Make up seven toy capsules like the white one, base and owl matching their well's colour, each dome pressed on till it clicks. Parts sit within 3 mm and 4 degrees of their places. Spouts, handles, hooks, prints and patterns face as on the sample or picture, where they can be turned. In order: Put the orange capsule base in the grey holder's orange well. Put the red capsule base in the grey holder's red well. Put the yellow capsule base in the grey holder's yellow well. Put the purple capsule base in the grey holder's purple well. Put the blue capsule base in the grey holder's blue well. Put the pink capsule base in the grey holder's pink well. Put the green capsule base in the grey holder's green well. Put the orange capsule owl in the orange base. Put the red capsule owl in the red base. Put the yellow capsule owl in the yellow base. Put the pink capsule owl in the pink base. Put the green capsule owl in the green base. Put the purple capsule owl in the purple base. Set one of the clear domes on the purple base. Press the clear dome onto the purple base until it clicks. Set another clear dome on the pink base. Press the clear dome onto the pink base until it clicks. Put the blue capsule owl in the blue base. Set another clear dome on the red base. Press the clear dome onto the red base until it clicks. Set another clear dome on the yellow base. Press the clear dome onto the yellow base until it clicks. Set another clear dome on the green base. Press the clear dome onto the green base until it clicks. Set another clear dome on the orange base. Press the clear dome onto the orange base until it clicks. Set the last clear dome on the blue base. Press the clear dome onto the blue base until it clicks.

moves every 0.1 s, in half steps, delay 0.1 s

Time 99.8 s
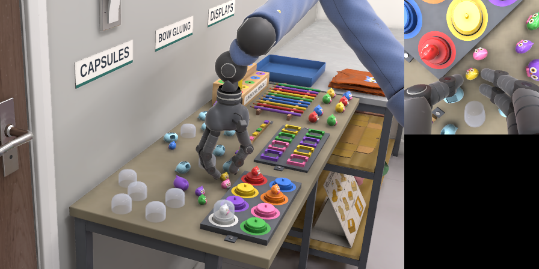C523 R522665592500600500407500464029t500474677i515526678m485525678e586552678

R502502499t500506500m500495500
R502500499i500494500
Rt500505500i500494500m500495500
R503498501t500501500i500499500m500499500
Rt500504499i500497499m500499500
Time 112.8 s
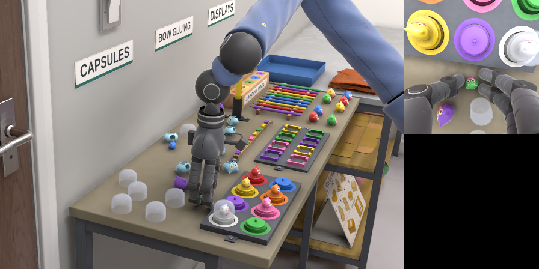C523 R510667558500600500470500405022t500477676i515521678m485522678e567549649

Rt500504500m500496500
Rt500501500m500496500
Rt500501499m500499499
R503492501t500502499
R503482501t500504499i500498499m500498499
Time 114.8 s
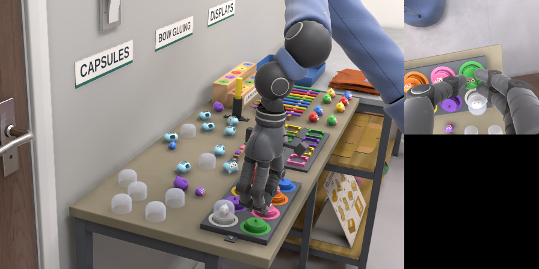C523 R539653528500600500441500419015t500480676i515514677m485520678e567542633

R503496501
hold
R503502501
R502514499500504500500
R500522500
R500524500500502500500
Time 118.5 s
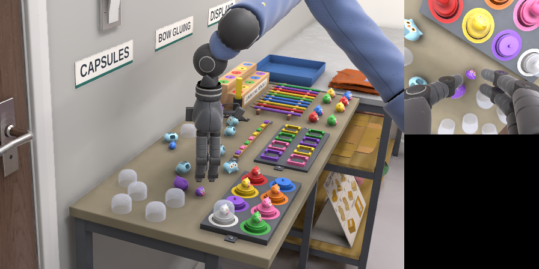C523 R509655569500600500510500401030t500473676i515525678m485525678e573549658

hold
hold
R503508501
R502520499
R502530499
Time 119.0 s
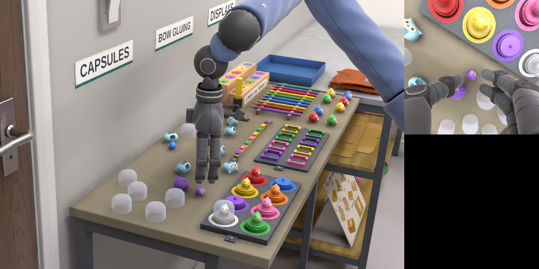C523 R509657569500600500510500401030t500473676i515525678m485525678e572550658

R503534501
R503532501
R503524501
R502514499
R503508501t500504500i500496500m500495500
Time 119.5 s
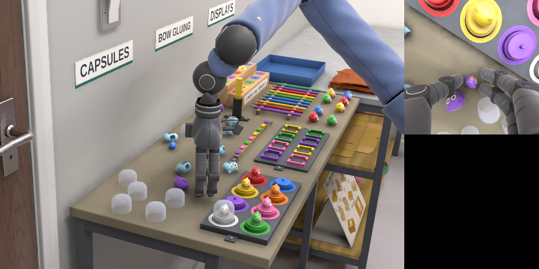C523 R509666569500600500510500401030t500473676i515525678m485525678e568554659

R503502501t500505500
R503500501i500496500m500495500
Rt500505500i500495500m500494500
Rt500505500
Rt500501500i500499500m500499500
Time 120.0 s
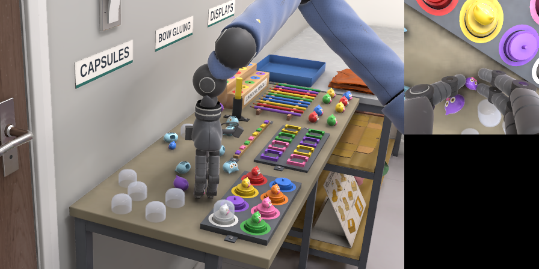C523 R509667569500600500510500401020t500478677i515520678m485520679e568555660

Rt500502499m500497499
Ri500500499m500497498
R508492494t500504498i500498499m500495498
R517482486500498500500t500504499
R533466473501494502500
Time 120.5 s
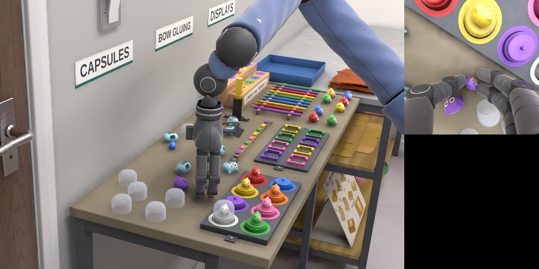C523 R510666568500600500510500401018t500479676i515518677m485520678e568554659

R548454463500492500500
R558444454500488500500
R562442449500486500500
R557454452500488500500
R546472462499492498500
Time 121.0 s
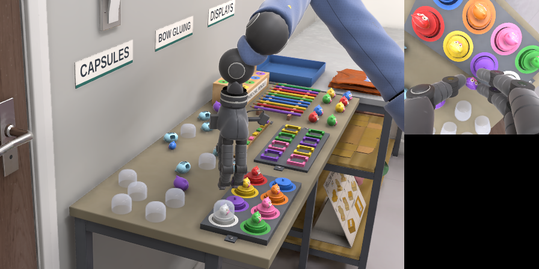C523 R523654558499600501520501402017t500479677i515518677m485520678e574546655

R530494477
R517506489499498498500
R507506496
hold
hold
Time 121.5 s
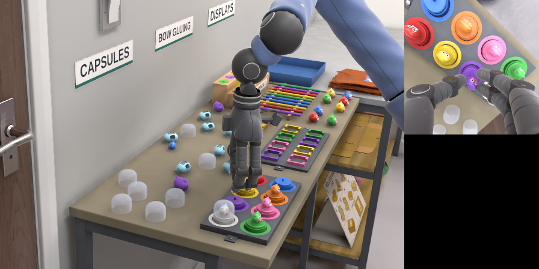C523 R529653553500600500523500403017t500479677i515518677m485520678e574544652

hold
R504510499500502500500
R504520499
R503524501500502500500
R503522501
R503516501
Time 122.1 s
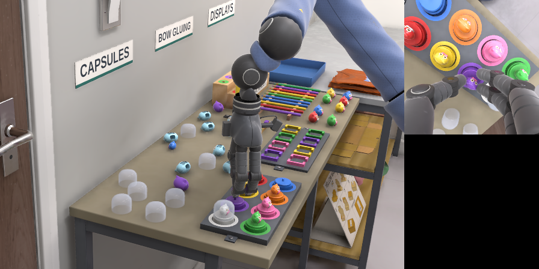C523 R529658553500600500522500402017t500479677i515518677m485520678e572547653

R503508501
R503502501
hold
hold
Rt500502499m500498499
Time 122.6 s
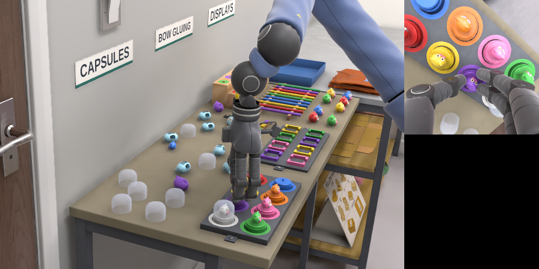C523 R529660553500600500522500402017t500479677i515518677m485520678e571547653

Rt500500499m500499500
Rt500498500i500502500m500501500
Rt500497500i500503500m500503500
Rt500497500
hold
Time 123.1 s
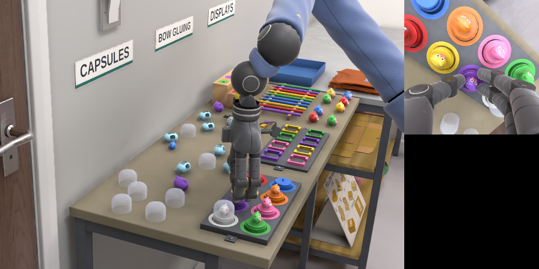C523 R529660553500600500522500402023t500476676i515520677m485523678e571547653

Ri500502500
Ri500502501
R502492499t500498500i500504501m500502500
R500482500i500504501
R489472502
R470466506
R445472508t500492500i500509500m500508499
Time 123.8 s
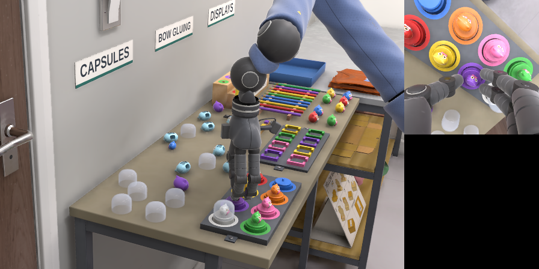C523 R527656554500600500522500402029t500473676i515525678m485525679e573546652

R421482512t500489500i500512500m500511499
R408490514m500510500
R405494516501502502500
R411498514i500502500
R422502514
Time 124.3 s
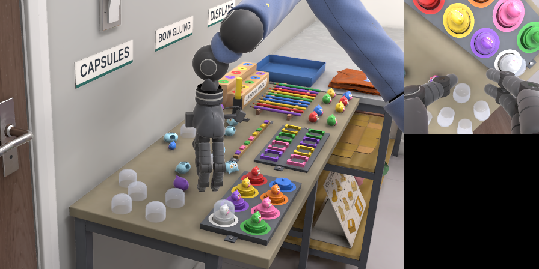C523 R506653556501600500521500402050t500463676i515536678m485535678e570545645

R445504511
R470508506
R488508503
R497504499
R502498499
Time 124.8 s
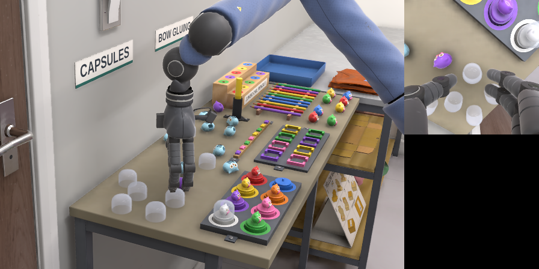C523 R493655558501600500521500402051t500462676i515536678m485536678e566546640

hold
hold
R503506501
R502518499
R502526499
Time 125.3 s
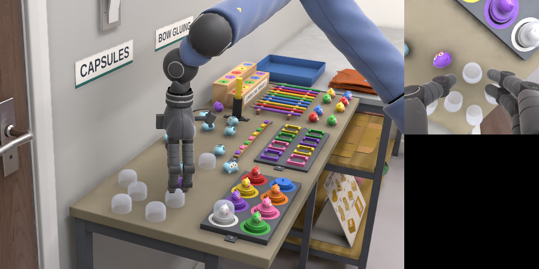C523 R493656558500600500521500402051t500462676i515536678m485536678e565547640

R503528501
R503526501
R503522501t500504500i500496500m500495500
R503514501t500511500i500489500m500489500
R503506501t500503500i500498500m500497500
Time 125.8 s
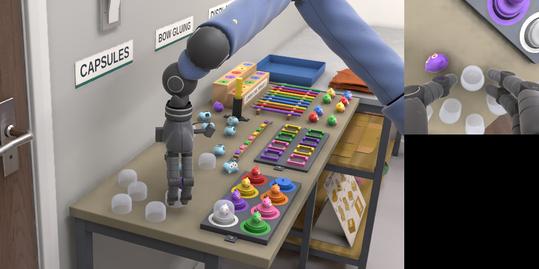C523 R493665558500600500521500402048t500464676i515535678m485534678e562550641

Rt500502500i500498500m500497500
Rt500501500i500499500m500498500
Rt500506499i500495499m500495499
Rt500508498i500493498m500493498
Rt500505499i500496499m500496499
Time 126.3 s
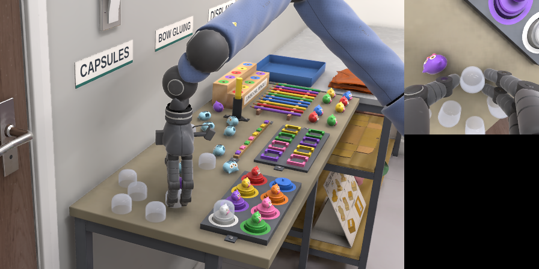C523 R493665558500600500521500402039t500469677i515530678m485529678e562551641

R511492498t500505499m500496499
R521486496500498500500m500496499
R537478494500492500500i500496499
R555470492500488500500t500506498
R572460488500484500500m500495499
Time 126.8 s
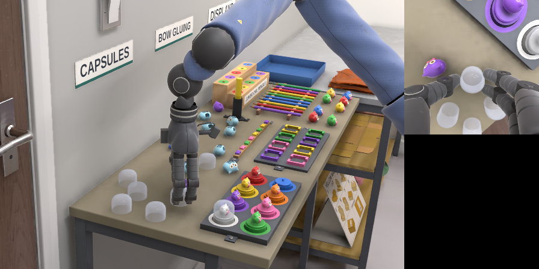C523 R498662557500600500525500403037t500469677i515529678m485529678e565548644

R584456485500482500500
R586454485500480500500t500507498i500495499
R585456486499480498500m500494498
R572464488501484497500
R558474490501488497500
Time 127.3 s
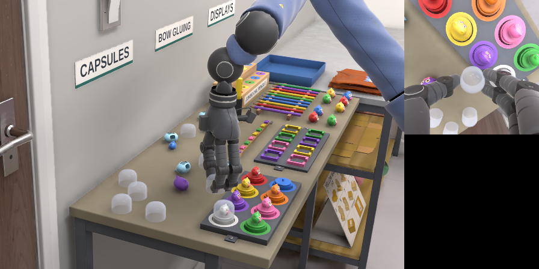C523 R520652554499600500541500409037t500470676i515529678m485528678e575542650

R539488493501492497500m500494499
R522500497
R511502498
hold
hold
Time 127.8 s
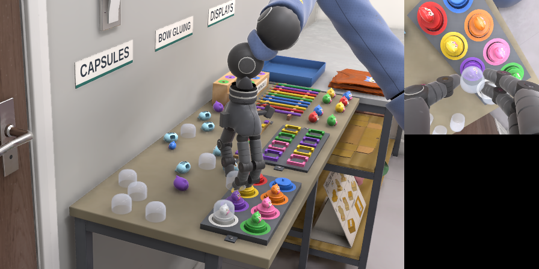C523 R527650553500600500545500411036t500470676i515529678m485528678e576542651

hold
R502512499
R502528499
R503536501
R503534501
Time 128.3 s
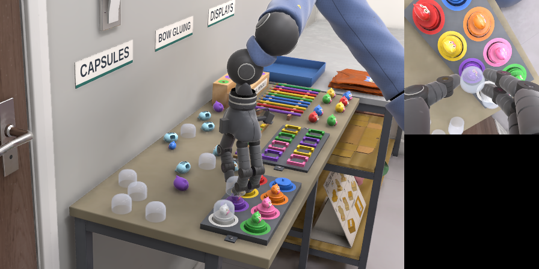C523 R527656553500600500545500411036t500470676i515529678m485528678e574544651

R503524501
R503512501
hold
hold
hold
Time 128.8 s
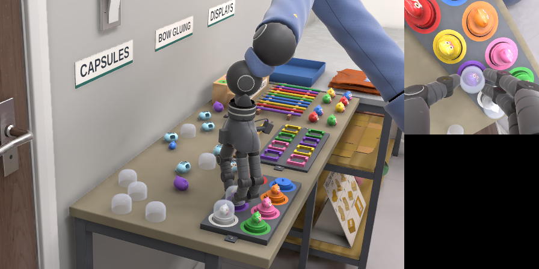C523 R527660553500600500545500411037t500470676i515529678m485528678e572546651

Rt500506499i500496499m500495499
Rt500502500i500499500m500498500
Rt500499500i500501500m500501500
Rt500498500i500502500m500502500
Rt500497500i500503500m500503500
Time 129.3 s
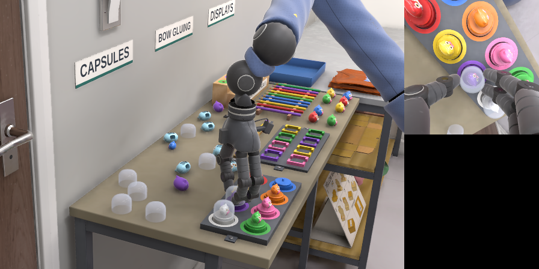C523 R527660553500600500545500411040t500468677i515530678m485530678e572546651

hold
Rm500503500
hold
R502496499
R503486498t500499500
R504476499t500504500i500496500m500495500
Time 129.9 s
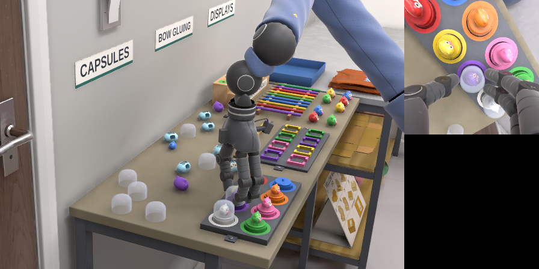C523 R527659553500600500545500411044t500466677i515533678m485533678e572545651

R503472501t500512500i500488500m500487500
R503474501t500512500
R502478499t500512500i500488500m500488500
R502484499t500503499i500498499m500497499
Rt500506498i500496499m500495498
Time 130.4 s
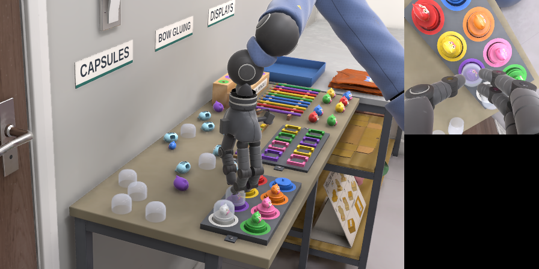C523 R527653553500600500545500411017t500480677i515520678m485519678e575543651

R503494501t500501500i500499500m500499500
Rt500504500i500497500m500497500
Rt500505499i500496499m500496499
R503498501t500500501i500498500m500499500
R503500501t500501500m500499500
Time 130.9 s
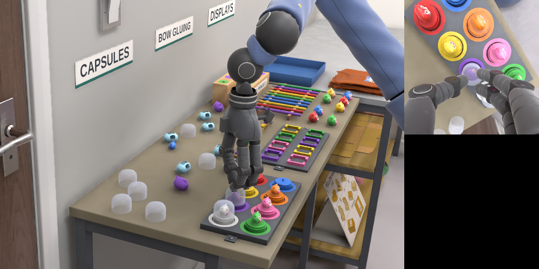C523 R527653553500600500545500411009t500484675i515516677m485516677e575543651

R502502499t500497501m500501501
R502502499
R503504501
R503506501
R503510501
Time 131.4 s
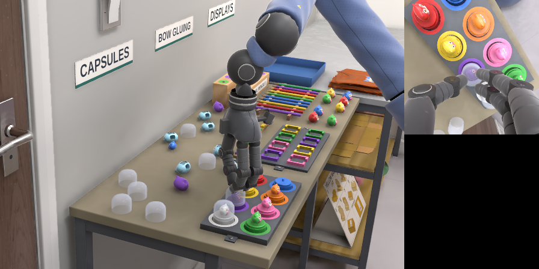C523 R527654553500600500545500411012t500482676i515516677m485516678e575543651

R503514501501500502500i500501501
R501518502m500502501
R502522503t500502499m500501501
R501524504t500505498i500499500m500499500
R501526504
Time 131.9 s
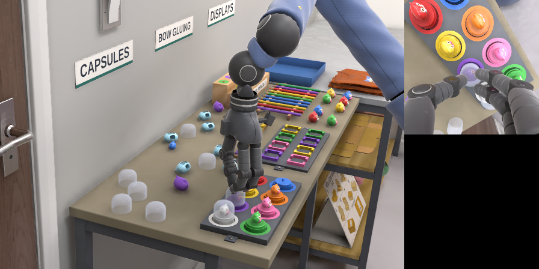C523 R527655553500600499545499411011t500481676i515515676m485515676e574544652

Ri500500501
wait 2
R502514503
R502506503t500505499
R502496503t500502499i500502501m500502501
R501488502t500497500i500505502m500505502
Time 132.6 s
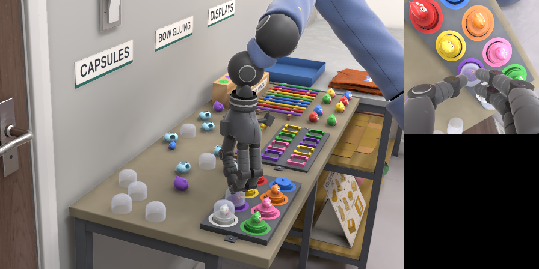C523 R527654553500600499545500411011t500482676i515516676m485515676e574544651

R498482501t500485501i500515502m500515502
R492478498t500479501i500519501m500520501
R470484498
R443492497t500491500i500509500
R417498495
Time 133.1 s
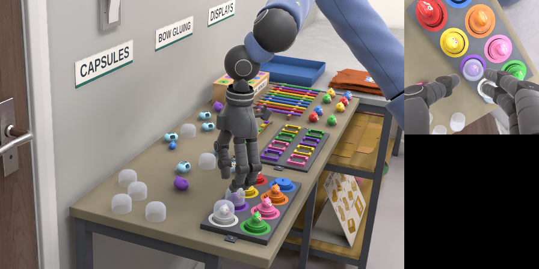C523 R522651553500600500545500411048t500464677i515534678m485534678e574542647

R405500494m500501500
R400500495
R398500496
R398500496e448532455
R396500495e444538456
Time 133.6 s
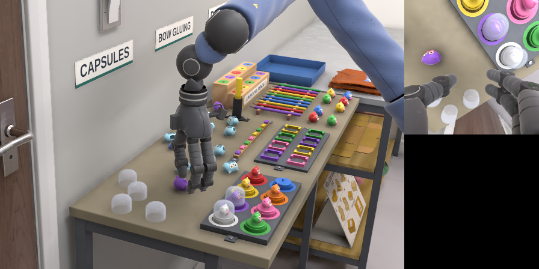C523 R498652551501600500545500411051t500462677i515536678m485536678e568542635

R397502497
R400500495
R412502494
R427504496
R451508499
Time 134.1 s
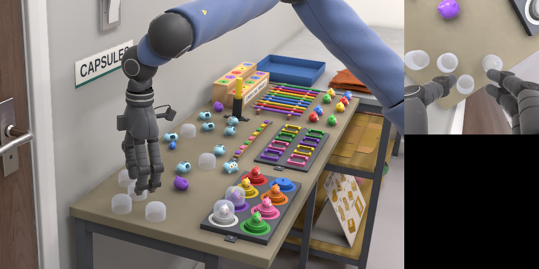C523 R468653548501600500545500411051t500462677i515536678m485536678e556549616

R476510500
R493506500
hold
hold
hold
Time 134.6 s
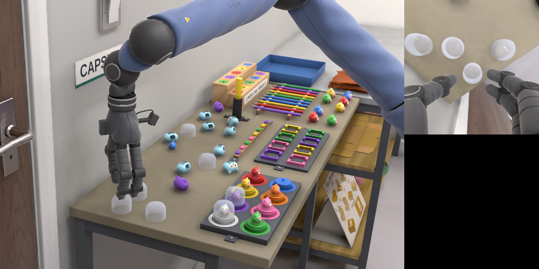C523 R463656548500600500545500411051t500462677i515536678m485536678e554551614

hold
R502506499
R501516497
R500526500
R500530500
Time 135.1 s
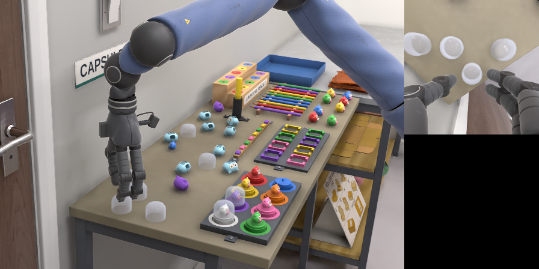C523 R463658548500600500545500411051t500462677i515536678m485536678e553552614

R503528501
R504520499t500504500i500496500m500496500
R504512499t500511500i500489500m500489500
R503504501t500503500i500498500m500498500
R502500499t500502500i500498500m500498500
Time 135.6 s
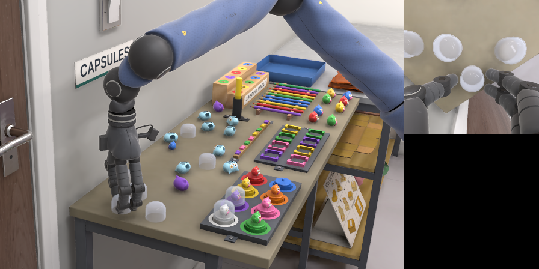C523 R463665548500600500545500411044t500466677i515533678m485533678e551555615

Rt500502500i500499500m500499500
Rt500506499i500495499m500495499
R503496501t500509498i500493499m500493499
R503494501t500509497i500493498m500493498
R503484501
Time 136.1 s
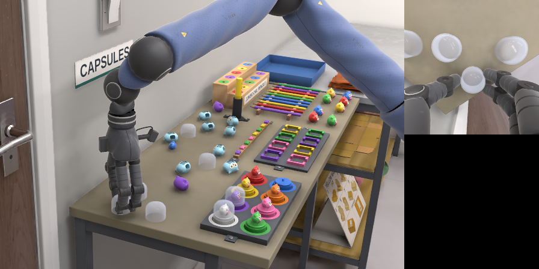C523 R463665548500600500545500411037t500470677i515529678m485530678e551555616

R504472499t500508498
R516454499i500493499m500493499
R533442499
R561442498
R584452496500502500500
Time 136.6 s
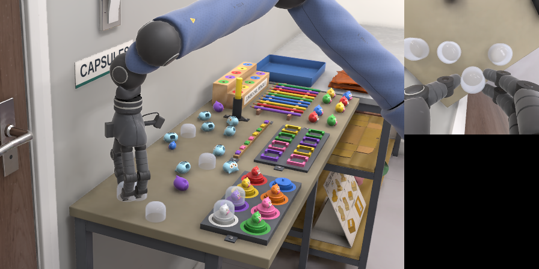C523 R467655548499600500545500411036t500470676i515529678m485529678e555551617

R599466496499504498500
R606478496
R608488495501504497500
R609492494
R608494493501504497500
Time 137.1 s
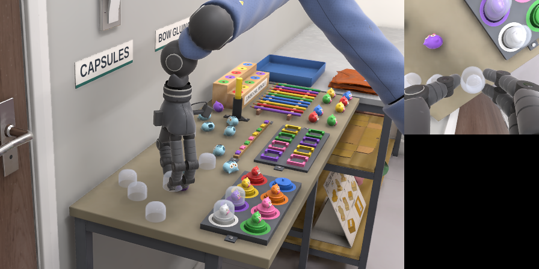C523 R497649547499600500542500409036t500470677i515529678m485529678e565545635

R609496494
R608496495499504498500
R609496497
R610494496501504497500
R606494494
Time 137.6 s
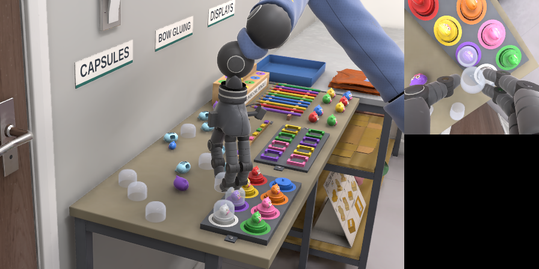C523 R526648547499600500539500408036t500470677i515529678m485529678e571544648

R597498493501502497500
R582502496
R554508498
R529510497
R513508498
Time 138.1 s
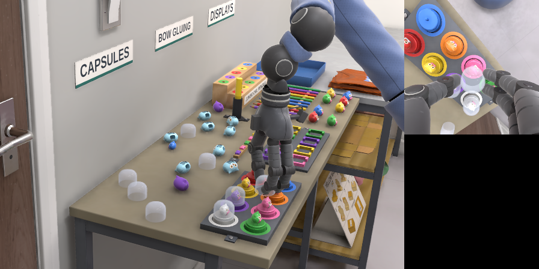C523 R543650547499600500538501408036t500470677i515529678m485529678e574545652

R504502499499502498500
hold
hold
R504512499
R504528499
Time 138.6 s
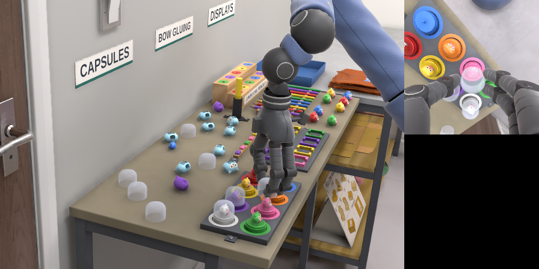C523 R544650547500600500537500407036t500470677i515529678m485529678e573545652

R502536499
R502532499
R503522501
R503512501
hold
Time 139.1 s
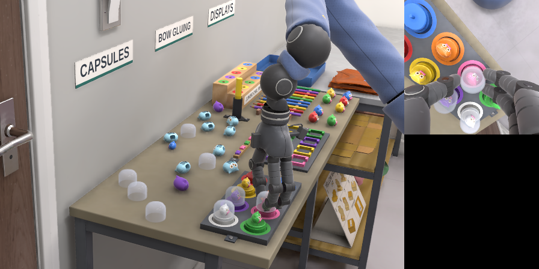C523 R544659547500600500537500407037t500470677i515529678m485529678e569548652

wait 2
Rt500504499i500497499m500497499
Rt500499500i500499500m500499500
Rt500498500i500502500m500502500
Rt500497500i500503500m500503500
Rt500497500i500504500m500504500
hold
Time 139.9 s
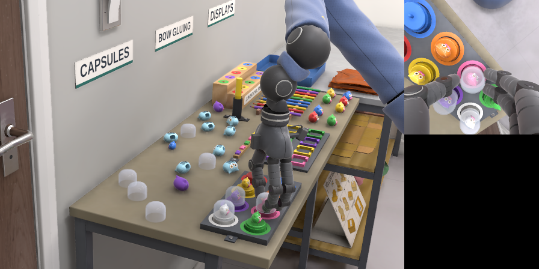C523 R544659546500600500538500407042t500467677i515531678m485531678e569549652

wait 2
R503492501
R504482499
R503474498t500509500i500491500m500491500
R502472499t500512500i500487500m500487500
R502476499t500513500i500487500m500487500
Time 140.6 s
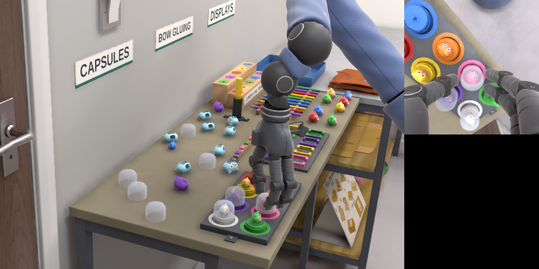C523 R544657546500600500538500407044t500466677i515532679m485533679e570548652

R503482501t500502499i500498499m500498499
R503488501t500505499i500496499m500496499
R502492499t500504500i500495500m500495500
Rt500503500i500497500m500497500
Rt500504499i500496499m500496499
